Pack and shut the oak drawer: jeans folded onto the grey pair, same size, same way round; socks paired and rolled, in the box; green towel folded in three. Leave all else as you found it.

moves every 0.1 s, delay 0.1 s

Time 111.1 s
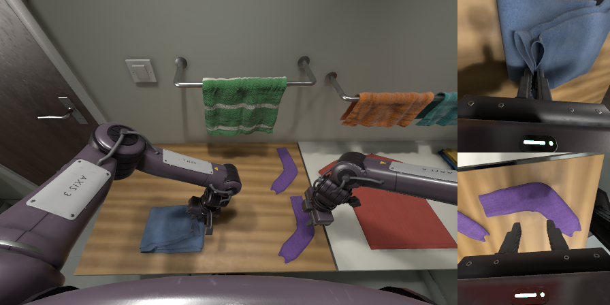C552 R570666307500600500499500400042e621558270 L466681312455589500411455507007e443571307 E500552

L507500499500501496516
L508499499500501495500
L507499499500501494527
L505499499500501494500
L504498499500500495515
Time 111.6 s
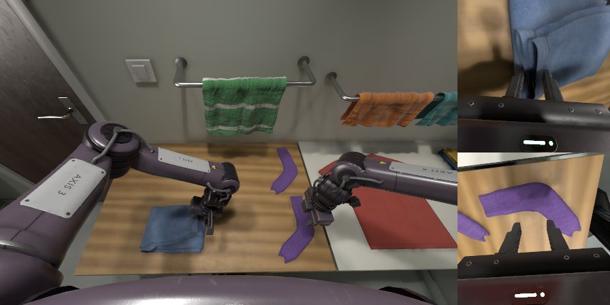C552 R570666307500600500499500400042e621558270 L470681312464593501407464509041e439570307 E500552

L504498498500500495500
L502498498499501495504
L501496498499503493500
L500493498499505492503
L500489498499505492500e481487500
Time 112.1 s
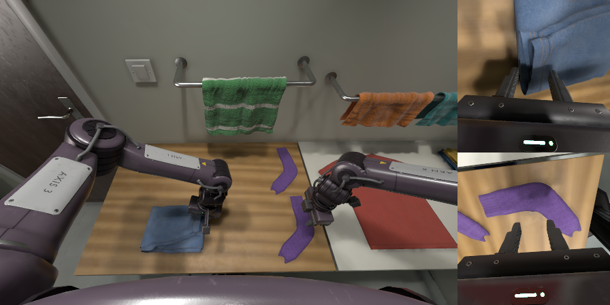C552 R570666307500600500499500400042e621558270 L472680312474597500404474513052e432567307 E500552

L500486498499505492504
L499483497499506492500e474490496
L498481497499506492504e468496492
L497478498499505492500e468493491
L496478497499505492500e474488492
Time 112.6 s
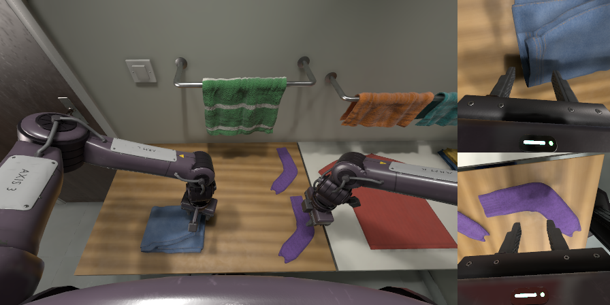C552 R570667307500600500499500400042e621558270 L471670311489599500403489523060e417562305 E500552

L498486498
L499496498
hold
hold
hold
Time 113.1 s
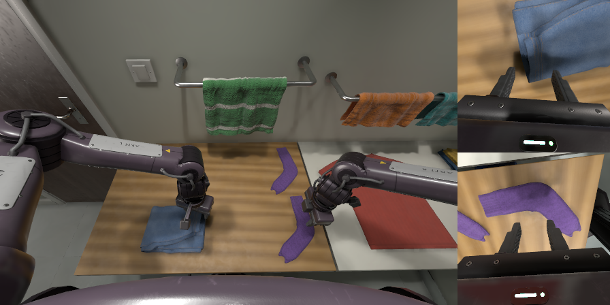C552 R570666307500600500499500400042e621558270 L471667311493600500404493526060e413560303 E500552

hold
hold
L498500499
hold
hold
hold
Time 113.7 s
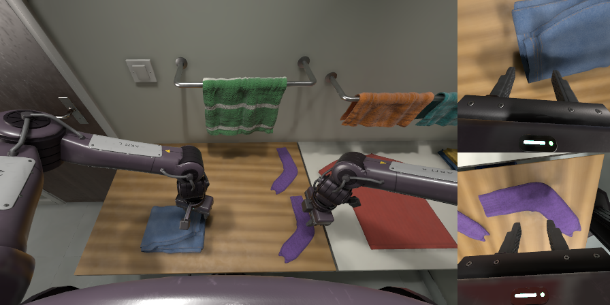C552 R570666307500600500499500400042e621558270 L471667311493600500404493526060e413560303 E500552

L486504495500499499503
L473508491500498498505
L468510490500497498500
L471510491500497498507
L475511492501497498500
